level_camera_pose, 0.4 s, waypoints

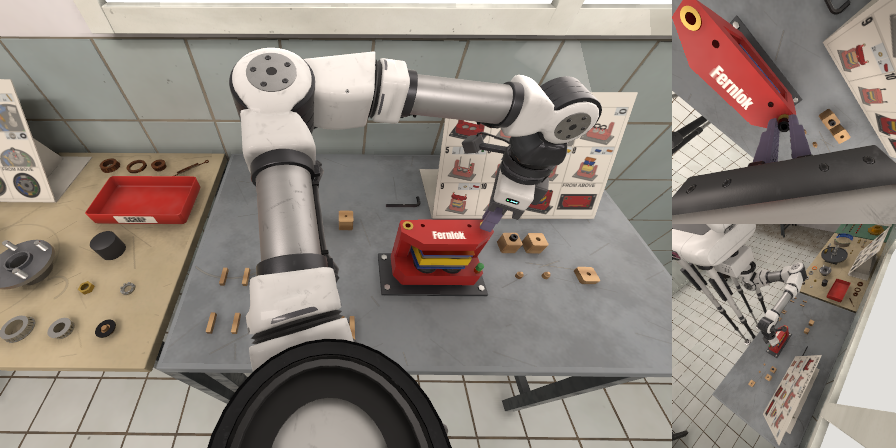R 288 435 351, -1 100 0, 44 1 90, 15. Base. Head -3 52. Camera 604, 0 79 62, 100 0 0
R572609338499600500544501590015 B500500500 E500500

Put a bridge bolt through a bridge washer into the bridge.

R572609339499600500544501590000
